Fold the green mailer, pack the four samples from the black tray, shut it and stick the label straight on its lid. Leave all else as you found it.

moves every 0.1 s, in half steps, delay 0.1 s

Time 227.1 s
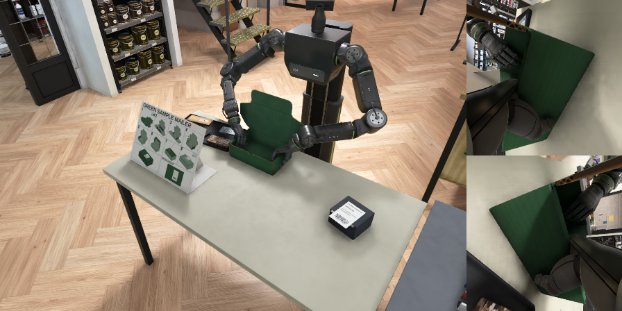C538 R492750582466587465578505437004t511533603i517550604m503550604r489549602l477550592e487697683 L541751544472587458577494437004t512468603i517451604m504451605r490452602l477448591e643701556

hold
R502498500500500500500t502520491i500492497m500495498 L502498500500500500500t503479491i500509497m500505498r500504499
R502496500t501509497i500497499m500498499r500498499 Lt501491497i500504499m500502499r500502499
R502494500t500499500i500501500m500501500r500501500l500501500 L502496500t500501500i500499500m500499500r500499500
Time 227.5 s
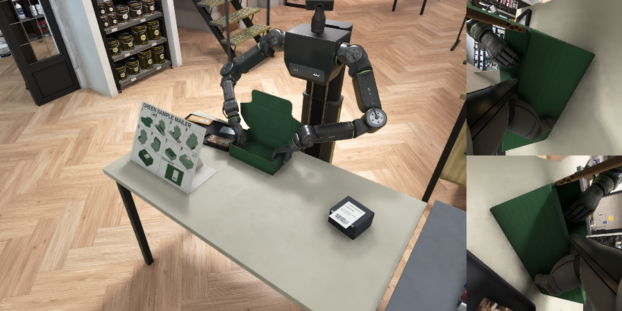C538 R492750583466587465578505437004t511533603i517550604m503550604r489549602l477550592e487697683 L541751544472587459577494437004t512468603i517451604m504451605r489451603l477448591e642701556

R502492500t500499500i500501500 L502494500l500499500
R502490502t500499500i500502500m500502500r500502500l500502500 L502492500t500501500i500498500m500498500r500498500l500497500
R502490502t500501500i499500500m500500499r500501500l500501500 L502490500502500500500t500502500i500498500m500498500r500498500l500496500
R502486502503500496500t500499500i500502500m500502500r500502500l500503500 L500488500513500496500t500505500i500496500m500496500r500495500l500495500
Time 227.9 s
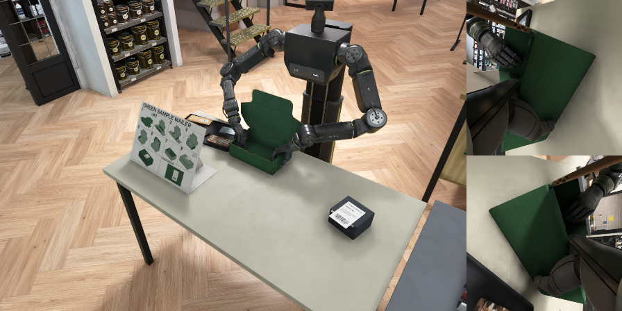C538 R493749582466587465578505437009t511530604i518552604m503551605r489551602l477551592e487696684 L541750544473587459577494437008t511470604i517449604m504449605r489450603l477447591e643701555

R502484502506500491500t501489500i500509500m500508500r500509500l499510500 L500484498528500492500t501507500i500494500m500496500r500493500
R502480502511500486500t501485500i500512501m500510501l499511500 L499478496545502485500i500494501m499496500
R500476500513500482500t501493501i500504501m500502501r500503500l500504500 L501476494560502482500t501498501i500500501m499503500r500505499l500503500
R500472500518500479500t501494500i500505500m500504500r500504500l501505500 L499472494566502479500r500507499l500505500
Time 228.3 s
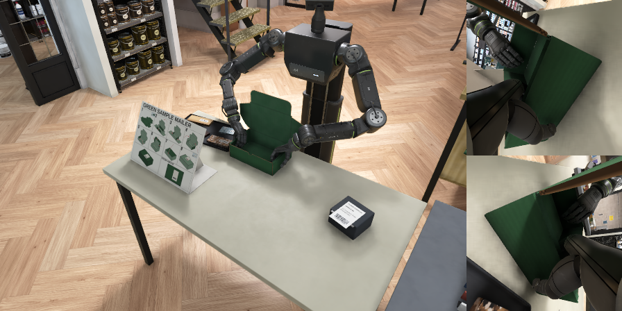C538 R493747583469589467578504437023t512523604i517559605m503558605r489558602l476559592e486695683 L541748544476592469577499436020t512476604i517443605m504445605r489443603l477442591e641700554

R500466502518500479500t500493500i500508500m500508500r500508500l501508500 L499472496564502480500i500504500m500505500
R496450501520500479500t500492500i500508500r500510500 L498478498549502484500t500495500i500505500m500505500r500503500l500504500
R491436503522500479500t500498500i500501500m500502500r500502500l500502500 L500484500532500491500t500495500i500505500m500505500r500499500l500504500
R485424506522504479500t500496500i500502500m500503500r500504500l500504500 L500490502517500495500t500495500i500505500m500505500l500504500
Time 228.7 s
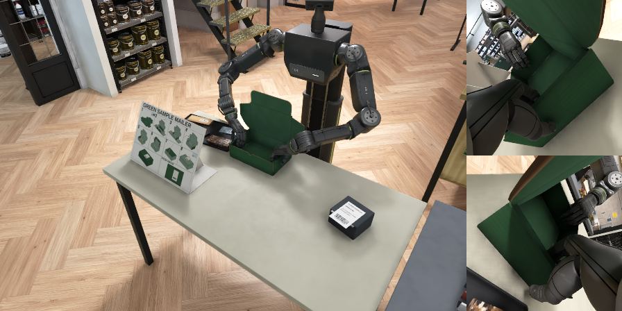C538 R493742583479595476578501437040t512514604i517568605m503566605r489565602l477567592e485693680 L541745544487599501577511437012t512472605i517446605m504449605r489450602l477447591e633697552

R478420512519510481500t500491500i500507500m500508500r500508500l500508500 L502496502t500500499i500505500m500500499l500504500
R459430528513528484500t500485500i500514500m500514500r500515500l500512498 Li500505500m500500499l501499500
R439446547505550485500t500487500m500513500l500509498 Li500505500
R420464566498572488500l500506498 L502498502t501496499i500501499l501500500
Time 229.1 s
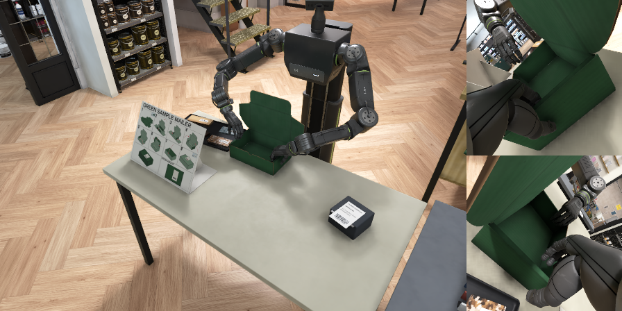C538 R490731585489598487575499434055t512506604i517574605m503573605r489574603l477575592e482688678 L541744544489599509577514438009t512473605i517452606m503451605r489448602l476451591e631697552

R408474578494586489500m500503500l500504498 Lt502485496i500505498m500503499r500501500l500499500
R403480583491592490500l500502499 Lt503474490i500510495m500506498r501503499
R401482585489594490500 Lt504470486i499515493m500508497r501504499l500501500
R403482585489596490500r500501500 Li499516492m501508496l500501500
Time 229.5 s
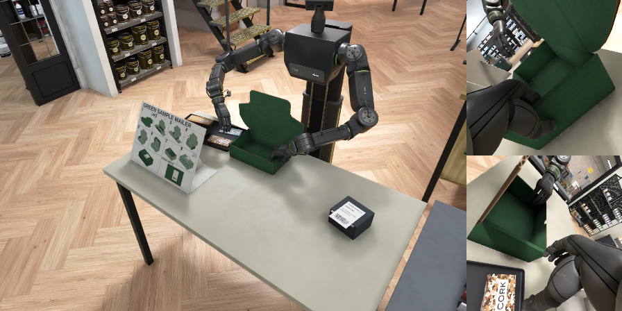C538 R476726596490599489541494409070t512498604i517581605m503581605r489581603l477580590e481683694 L541744544489599509577514438005t513469604i518452605m503451605r489449602l477449591e631697552

R403482585489596490500 Lt503473487m501509496
R403480585489596492500 Li499517493
R403482585489596492500 Li497516493r500502499
R401480585489596492500 Lm500508496
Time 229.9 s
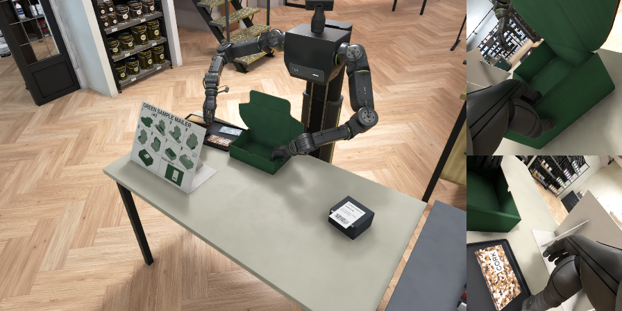C538 R460723609490599489490488401070t512498604i517581605m503581605r489581603l477580590e482675709 L541744544489599509577514438004t514469604i521453605m504452605r490451602l478450592e631697552

R405482581489594492500
R417484571491582492500
R434488558493566495500
R458492535496542497500 Li495517492l500501500
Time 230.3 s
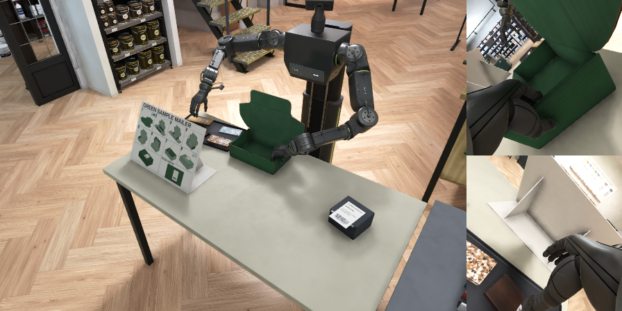C538 R445721622489599489443485419070t512498604i517581605m503581605r489581603l477580590e484669717 L541744544489599509577514438004t514469604i522453605m504452605r490451601l478450591e631697552

R479494519
hold
Li501516493l502501500
hold
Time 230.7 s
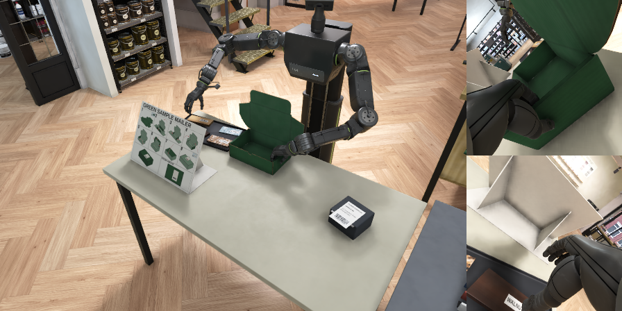C538 R440720626488599489429484431070t512498604i517581605m503581605r489581603l477580590e485667718 L541744544489599509577514438004t512469604i514453605m503452605r490451601l477450592e630697552

hold
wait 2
R506498503 L506498501
R505496505 Lt503473487l500501499
hold
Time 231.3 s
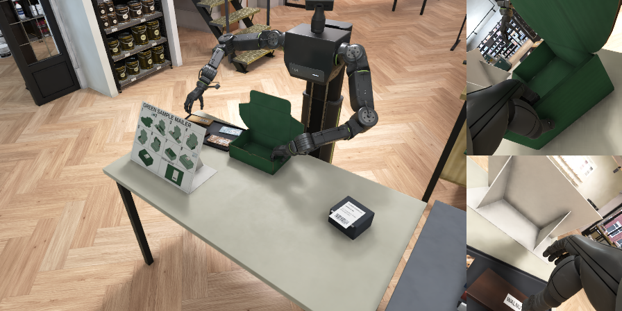C538 R440720626488599489429484431070t512498604i517581605m503581605r489581603l477580590e485667718 L541744544489599509577514438004t512469604i516452605m503452605r490451601l478450592e631697552

hold
L504498499
Ll500499500
hold
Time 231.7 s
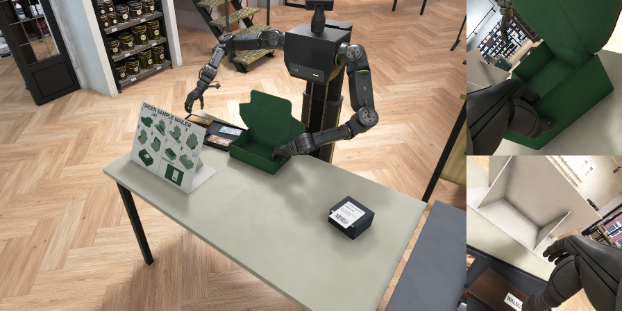C538 R440719627488599489429484431070t512498604i517581605m503581605r489581603l477580590e485667719 L542744544489599509577514438004t512469604i516452605m503452605r490451601l478450591e631697552

R504498501
L507498505500494500500
L514498511500484500500
L529498519500468500500
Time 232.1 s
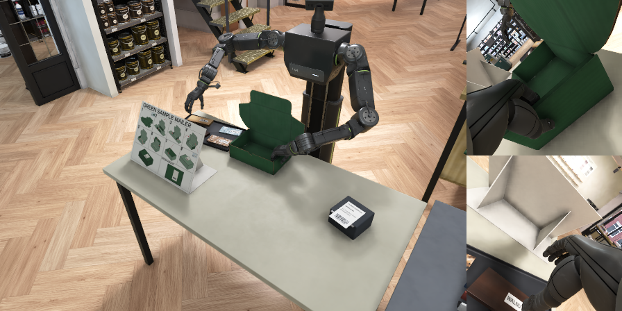C538 R440719627488599489429484431070t512498604i517581605m503581605r489581603l477580590e485667719 L542744544489599509578514439004t512469604i516452605m503452605r490451601l477449591e631697552

L544496530500450500500
L554496541500436502500
L558496552500426502500
L555496560502422502500
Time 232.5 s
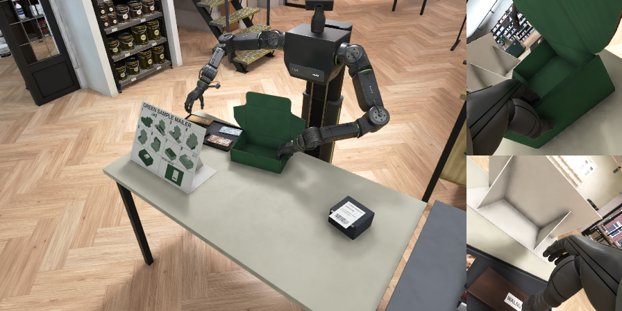C538 R440719627488599489429484431070t512498604i517581605m503581605r489581603l477580590e485667719 L548744549488599505592513462004t512469604i516452605m503452605r490451601l477449591e643698553

L550496567502420502500
L539496571502420502500
L529496572502420502500t503476489i500515493
L519494570501420504500t501489496i500507497m500504498r500501500
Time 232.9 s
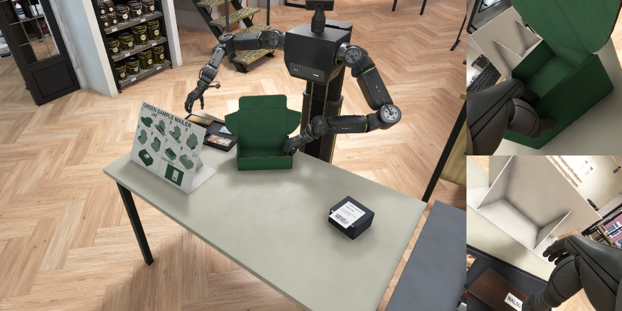C538 R440719627488599489429484431070t512498604i517581605m503581605r489581603l477580590e485667719 L556744559488599499599512503004t512469604i516452605m503452605r490451601l478449591e658699559

L511494565499420504500t500501500i501500500m500499500r500499500
L507494554500428502500t500501500i501499500l500499500
L503496543500440502500t500501500i500498500m500498500r500497500l500497500
L501498529500460500500t500501500i499498500m500498500r500497500l500497500
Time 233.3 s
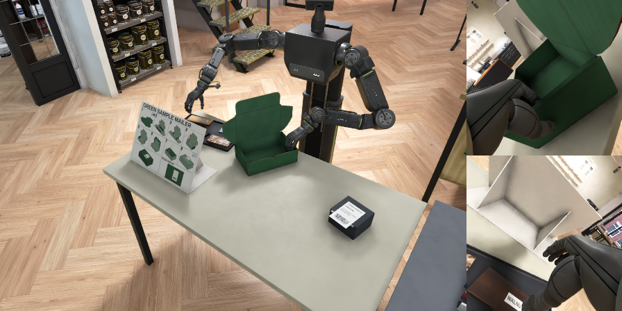C538 R440719627488599489429484431070t512498604i517581605m503581605r489581603l477580590e485667719 L558743569487599495590514541008t512472605i517451605m503451605r490449602l478448591e660711572

Lt500499499i500499500m500499500r500499500l500499500
L503498507t501505499i500494500m500494500r500494500l499495500
L502496502t501512499i501489500m500489500r500490500l499490500
L502482500t502515499i501488500m500488500r500490501l500486500
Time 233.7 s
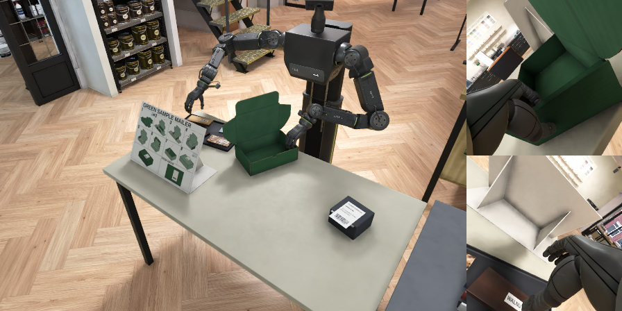C538 R440719627488599489429484431070t512498604i517581605m503581605r489581603l477580590e485667719 L558743571488599493584514553015t512475604i516448605m503447605r490445602l478444591e657716579

L500464498500502500500t501509500m500492500r500493500l500491500
L497446493498510500500t500503501r500497500l500498500
L494434487498518500500r500499500
L486438477496534499500
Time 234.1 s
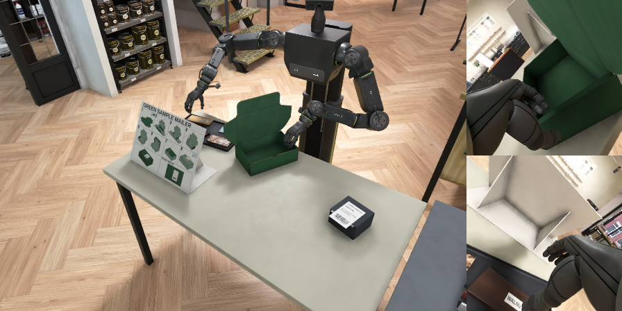C538 R440719627488599489429484431070t512498604i517581605m503581605r489581603l477580590e485667719 L557738571488599493585514551036t513486604i517437605m503437605r490436602l477433591e656716577

L479452466496550499500t500499500
L471468457496564501500
L468482448496572501500
L465490443495578503500
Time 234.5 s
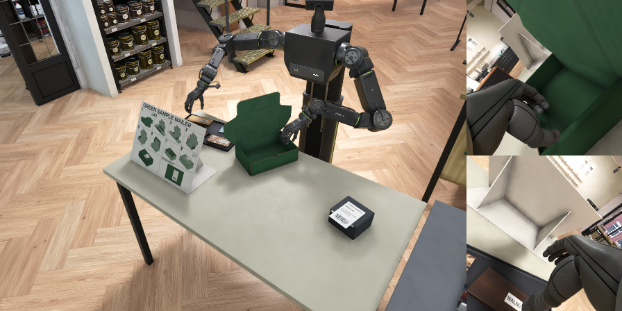C538 R440719627488599489429484431070t512498604i517581605m503581605r489581603l477580590e485667719 L554731567487599494594514531035t513485605i517437605m503437605r490436602l477434592e654709567

L463494441495580503500
L464494439495580503500
L462494439495580503500
L462492439495580503500e427472461
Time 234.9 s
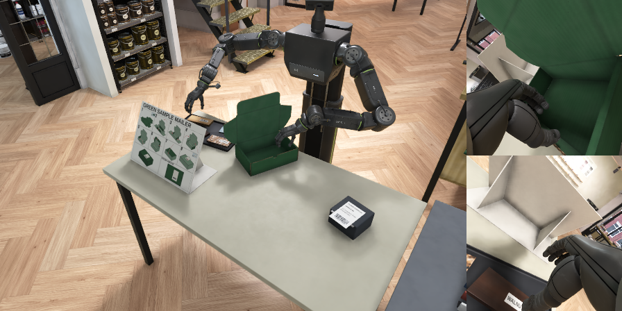C538 R440719627488599489429484431070t512498604i517581605m503581605r489581603l477580590e485667719 L547730557485599498598514483035t513485605i517437605m503437605r490436602l477434592e651700556

L461492441495580503500t500499500i500501500m500501500r500501500l500502500
L461494443495580505500t500498500r500504500l500505500
L460496447495582505500t501490498i500505499m500503499e389470473
L464502451495574505500t500497500i500503500m500503500e391460474
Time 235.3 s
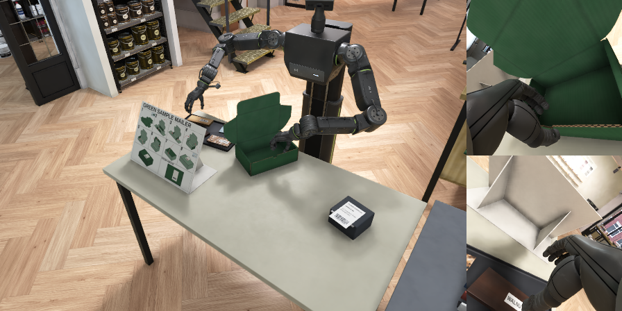C538 R440719627488599489429484431070t512498604i517581605m503581605r489581603l477580590e485667719 L541730548484599502581514444033t513483605i517438605m503437605r490438602l477437592e639696551

L468512458495564503500t500493499i500504500e398454477
L479518468495548503500t499503501i500499501m500500501e419462484
L487522480498532502500t500498500i500502500m500501500e442474492
Re497496495 L496518489t500502501i501500500
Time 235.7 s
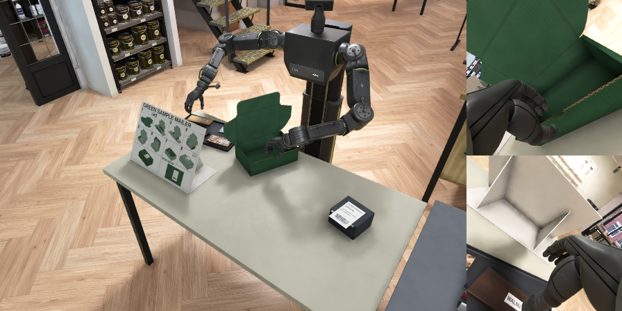C538 R440720627488599489429484431070t512498604i517581605m503581605r489581603l477580590e485667719 L536731542484598506559515421025t513478604i517442605m503440605r490440602l477439592e623690548

Lt500501500
Li500499500m500501500
hold
hold
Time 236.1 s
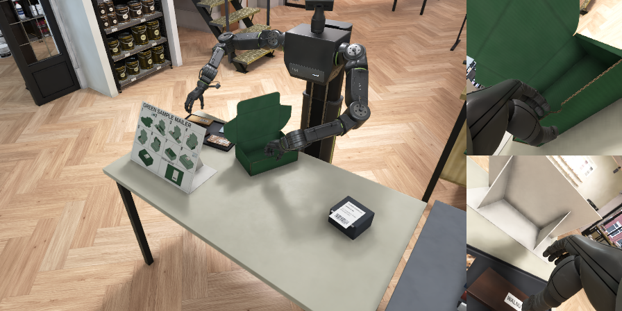C538 R440719627488599489429484431070t512498604i517581605m503581605r489581603l477580590e484666719 L535734541484598507553514417026t513480604i518441605m503441605r490440602l477439592e619688547

hold
L500506502498502500500t500496500i500504500m500504500r500504500l500504500
L497514504498504500500i500505500m500505500r500505500l500505500e488496502
L492530509498506500500t500496500i500505500m500505500r500505500l500505500e479496503
L487540514500506502500t500496500i500505500m500505500r500505500l500505500e475496504
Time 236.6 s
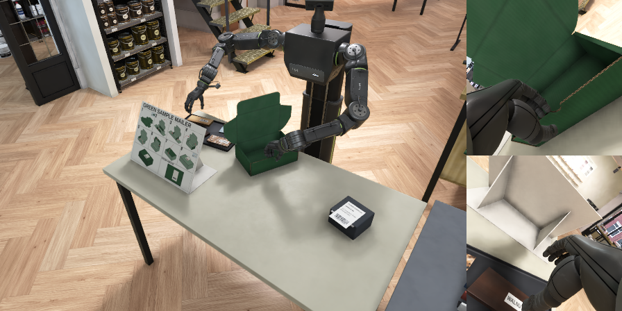C538 R440719627488599489429484431070t512498604i517581605m503581605r489581603l477580590e484666719 L535735541484598506552514416019t513477604i517445605m503445605r490444602l477443592e619688547

L487550514500506500500t500496500i500504500m500504501r500505500l500505500e470504507
L488558512498506500500i500503501r500505500l500505500
L493554507498506498500t500496500i500498500m500495506r500505500l500505500
L499546506t499500500m499489512r500505500l500505500
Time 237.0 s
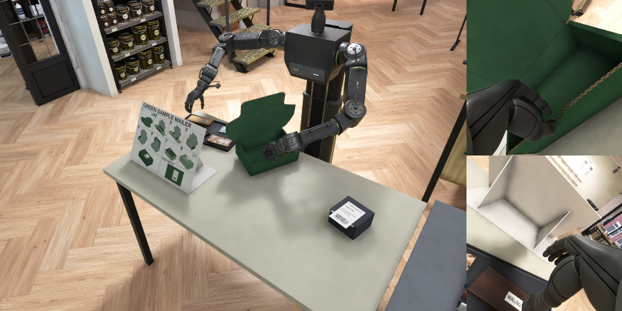C538 R440719627488599489429484431070t512498604i517581605m503581605r489581603l477580590e484666718 L532738543482598506550514414005t513476605i517450606m504466591r490450602l477449592e615687548

Lm499486516r500505500l500505500
Lt500496499m499484517r500505500l500505500
L505528509502498498500t501488498i500502500m499478519r500501500l500499500
L507524509504494499500t502476493i500508497m499478519r500499500
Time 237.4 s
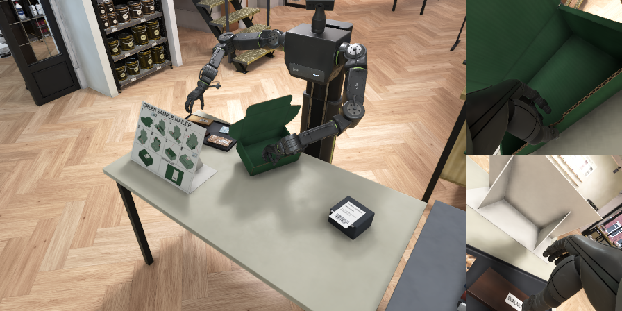C538 R440719627488599489429484431070t512498604i517581605m503581605r489581603l477580590e484666718 L532740542483598505549513413009t512482606i517447605m504474585r490456602l477455592e614687548

L515524509504480499500t504465487i500514495m499480519
L525524510504466499500t505463485i500513495m499482518
L538522513504448501500
L548520518504436501500t506466486i499502499
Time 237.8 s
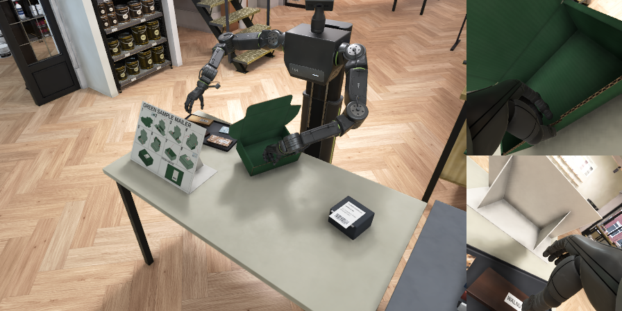C538 R440720627488599489429484431070t512498604i517581605m503581605r489581603l477580590e484666719 L533741542483599503558512419000t508476604i517461600m504466589r490454602l477452592e618688547

L550506518504424503500t505477490i499503499m500501503l500501500
R504496501500500500500 L549504524502422502500i499508497m501510495r500504498e610490498
L543504534502420502500i500507497m501512493e595486502
L535504542502420502500e578494507
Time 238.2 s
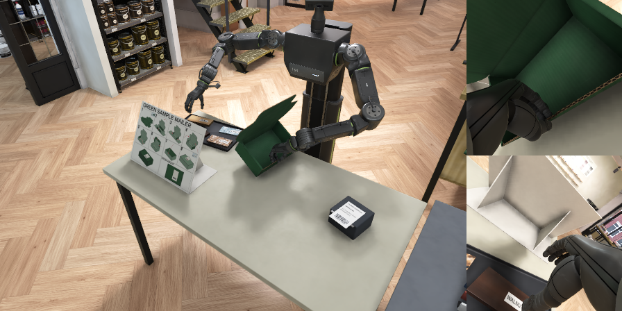C538 R440719627489599489429484431070t512498604i517581605m503581605r489581603l477580590e484666719 L540743545483598496584513447000t508468603i517458602m504453603r489451603l477452592e635690547

L528506553504420501500i500504499m499512493e559516520
L521506558504418503500
L512506559504418503500t511478491i500500501m498512493r501508497l500502499
L507508558502416502500
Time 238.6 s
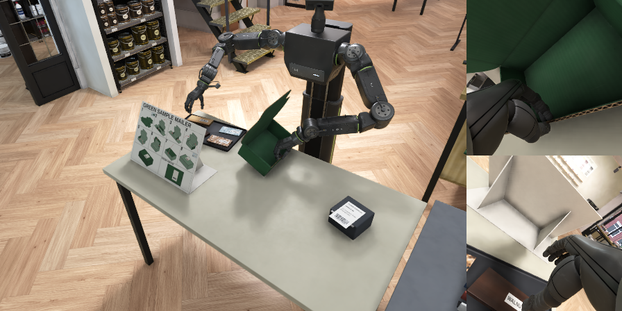C538 R440719627489599489429484431070t512498604i517581605m503581605r489581603l477580590e484666719 L544742552485598490598513485000t504469602i517462601m507456601r489449603l477450592e646690549

L501508557502414500500t514477491m497511492
L495508556502412500500t511475489i500501499m497501501r501507497l500504499
L491506551502414500500
L488506547502420500500
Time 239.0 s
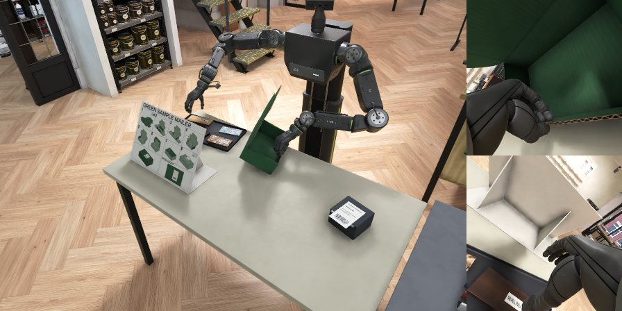C538 R440719627489599489429484431070t512498604i517581605m503581605r489581603l477580590e484666718 L544742560489598485595515527000t503469602i517461601m505454602r489447603l477447592e646702557

L483504544502432502500t513476490m500506498r500507497l500505499e434578576
L477502539502446502500e435614659
L483504530502452500500e429628744
L492510523502450498500m500507497r500506498l497506499e421610777
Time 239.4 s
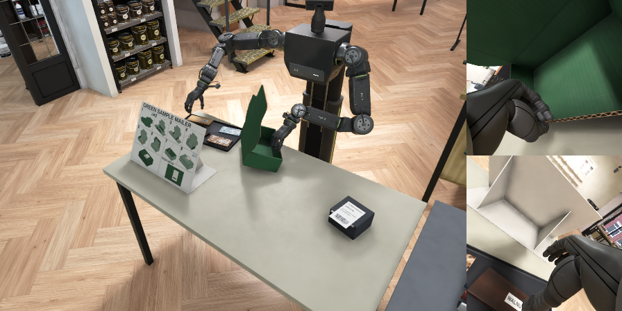C538 R440719627489599489429484431070t512498604i517581605m503581605r489581603l477580590e484666718 L540742567492598482581517556000t504467602i517462600m504454603r489447603l479445592e637716570

L501512520503448494500i500502499e418562748
L503514519501454494500t510479490i499504498e429524681
L501510516501464496500i499506497m499508496e446504619
L502508511500476498500r501503499e466500567
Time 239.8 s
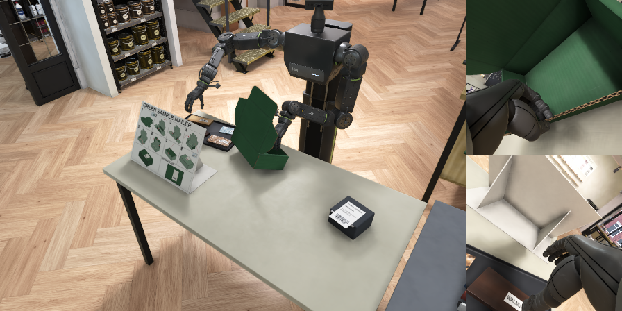C538 R440719627489599489429484431070t512498604i517581605m503581605r489581603l477580590e484666718 L538742570498598482566515574000t506467602i517460601m505453604r489449602l477449592e625729608

Li500504498l500503500
L503506505502492498500
Lm501510495
hold
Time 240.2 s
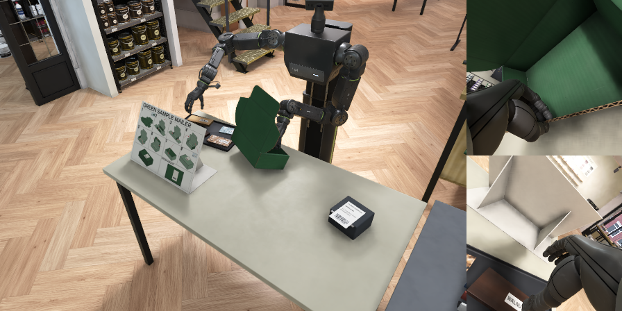C538 R440719627489599489429484431070t512498604i517581605m503581605r489581603l477580590e484666718 L538742571499598481561516578000t504467602i517460601m503452604r490448602l476448592e622729615

hold
L505504497
L508504491502498500500t510479491r500503499l499505499
L514502480e510500479
L517502468500498500500
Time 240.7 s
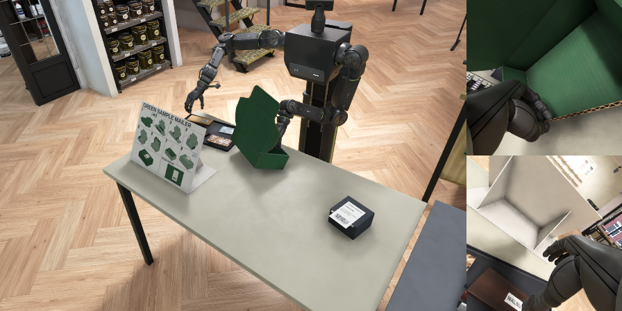C538 R440719627489599489429484431070t512498604i517581605m503581605r489581603l477580590e484666718 L538742570499598481561515578000t504467602i517460601m505453604r490448602l477448593e621729615

L521500461500498500500
L517500458
L508498463502496498500t507478490i500504498r500501500
L497496467502494498500e472496499
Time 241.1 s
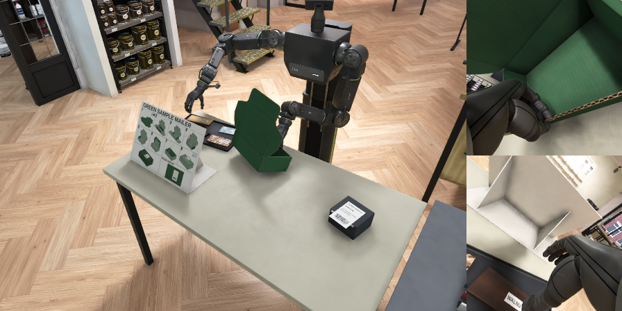C538 R440719627489599489429484431070t512498604i517581605m503581605r489581603l477580590e484666718 L540742566499598481561516578000t506467602i517460601m505454603r490449602l477449592e623729611

L489496472505492497500e455494513
L484496475505490497500e447492524
L485496481505492497500e450490522
L488498486504494499500t507477490i500506497m500509495e461492518
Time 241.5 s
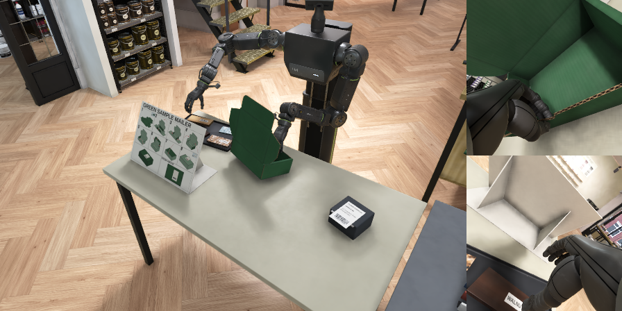C538 R440719627489599489429484431070t512498604i517581605m503581605r489581603l477580590e484666718 L539741561501598483559513580000t505467602i517460601m504455603r490449602l477449592e618729612

L493498491t506478490r500504499l498503499
hold
Lm499507496
hold
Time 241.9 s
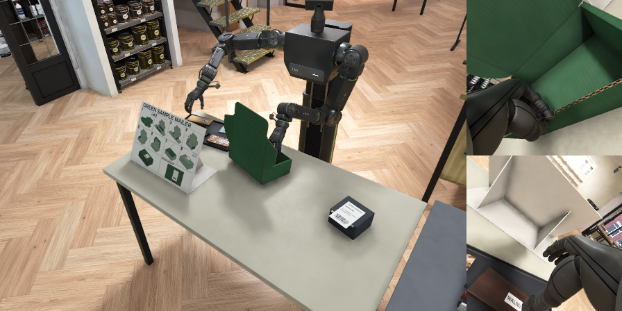C538 R440719627489599489429484431070t512498604i517581605m503581605r489581603l477580590e484666718 L537741559503599484558511581000t505467602i518460601m505456602r490450602l477449592e613728614

hold
L502500498t506478490i499507497m499508495l498503500
L500500498500502500500
L497500495500506500500m500509495e504500478
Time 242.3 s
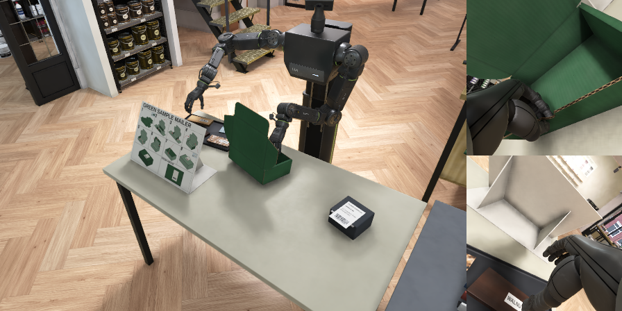C538 R440719627489599489429484431070t512498604i517581605m503581605r489581603l477580590e484666718 L537741559503599484557511581000t505467602i518460601m504456603r489451602l477449592e613728614

L493498493500510500500t504483493i499505497m501508495r500502499l500502500e508500467
L493498491500512502500t502494498i500502499m501503498r500501500l500501500e511500459
L493500493500514502500t500501500i501500500m500499500r500499500l500499500e513500460
L497500495500516502500t500501500i501499500m500498500r500498500l499498500e517500460
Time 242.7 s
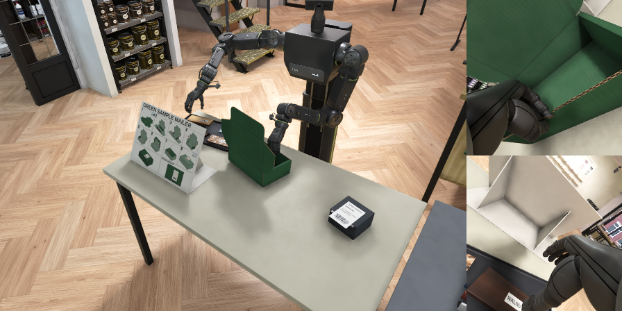C538 R440719627489599489429484431070t512498604i517581605m503581605r489581603l477580590e484666718 L535741558502599484561511578000t504467602i516460602m503456603r489451602l477449593e614728610

L498500498500518500500t500502500i500498500m500498500r500497500l500498500
L500500498500518500500t501501500i500497500m500497500r500497500l500497499e519500469
L501500496500518500500t502506500i500493501m500493501r500494500l500493499
L503500496500520502500t506509501i500489502m500491501r500493500l500492499
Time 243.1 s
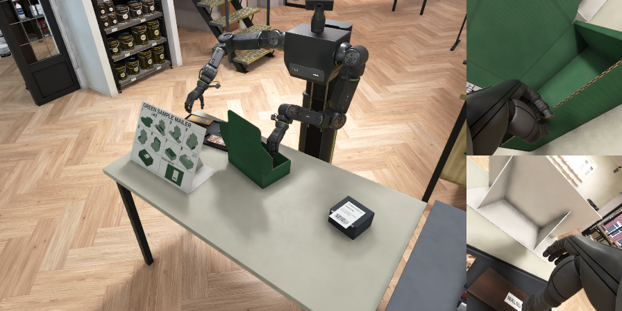C538 R440719627489599489429484431070t512498604i517581605m503581605r489581603l477580590e484666718 L535741558501599484568511573003t504471602i517458602m503453603r489448602l477446592e617728605

L507500493500520502500t508510502i500489503m500492502l500494500
L517500485500520502500t507506502i500491503m500494502l500498500
L529500472500520502500t503502501e544496457
L537500464499520504500t501499500i500497500e559492439
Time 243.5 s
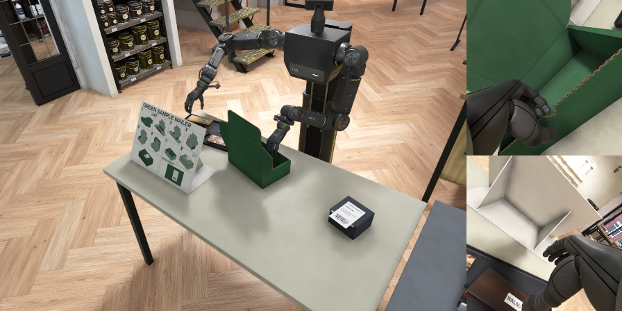C538 R440719627489599489429484431070t512498604i517581605m503581605r489581603l477580590e484666718 L535741557499599484575512565023t511480604i518446605m503444605r489442602l477439592e620728601

L541500458497518504500i500498500e563488438
L537500462499516504500
L532500469499512504500
L519498481500508502500
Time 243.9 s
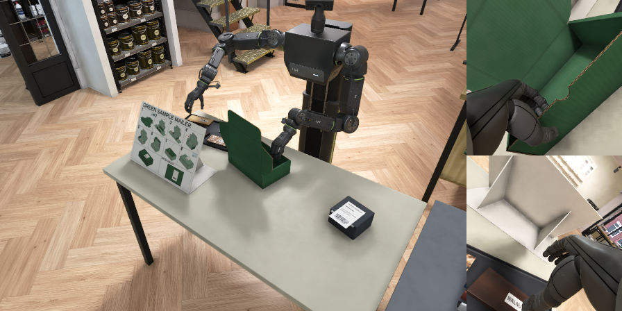C538 R440719627489599489429484431070t512498604i517581605m503581605r489581603l477580590e484666718 L540741551496598483581514557025t512480604i518442605m503442605r489441602l477439592e629726592

hold
hold
hold
hold
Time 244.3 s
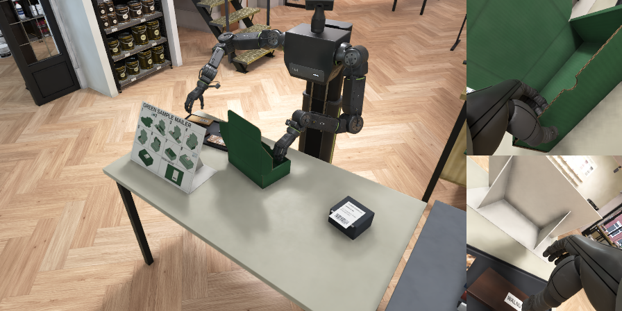C538 R440719627489599489429484431070t512498604i517581605m503581605r489581603l477580590e484666718 L542741548494598483583514554025t512480604i518442605m503442605r489441602l477439592e632726590

L508502501
L514502502
L521504506
L525504508500498500500
L523504518500496500500
